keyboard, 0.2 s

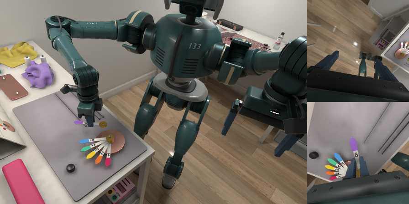R -171 589 542, 0 100 0, 1 0 100, 11. L 268 342 300, 0 100 0, -90 0 43, 110. Base. Camera 664, 8 65 76, 99 -12 0

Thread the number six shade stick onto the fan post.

R> d8 s14 e3 x11
